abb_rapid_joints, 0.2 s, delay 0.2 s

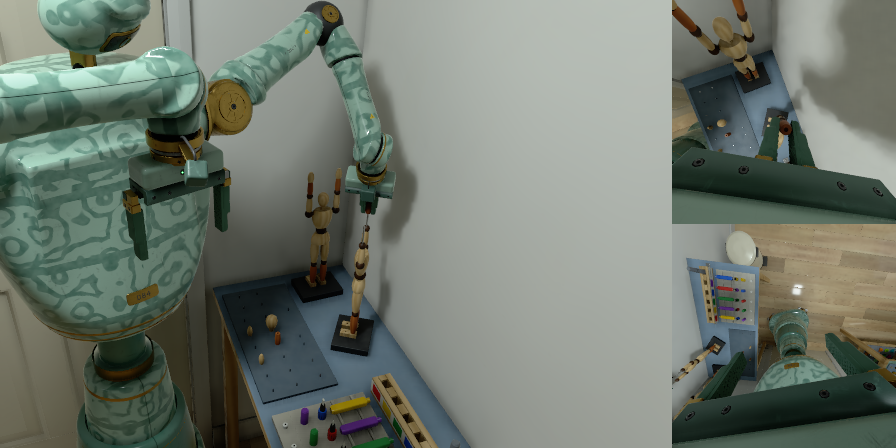R joints 123 17 -93 101 -94 109 -132, 348 -18 645, 0 1 -100, 0 -100 -1, 110. L joints 22 120 -69 123 94 -66 -13, 129 593 387, -23 30 -92, 79 61 0, 14. Torso joints 515. Base. Camera 965 -336 1080, -61 60 -51, 67 74 7
T_ROB_R: MoveAbsJ [123.3,16.6,-93.2,101.0,-94.1,109.4,-131.6], vmax, fine, tool0;
T_ROB_R: g_MoveTo 110.0;
T_ROB_L: MoveAbsJ [22.2,119.7,-68.6,123.0,93.7,-66.4,-13.4], vmax, fine, tool0;
T_ROB_L: g_MoveTo 14.0;
Set_torso [515.1];
Set_base [0.0,0.0,0.0];

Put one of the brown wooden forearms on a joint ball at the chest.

T_ROB_R: MoveAbsJ [123.3,16.7,-93.2,101.1,-94.1,109.4,-131.6], vmax, fine, tool0;
T_ROB_L: MoveAbsJ [20.5,114.4,-70.5,120.4,88.4,-64.8,-10.1], vmax, fine, tool0;
T_ROB_L: g_MoveTo 0.4;
Set_base [0.0,0.2,0.0];
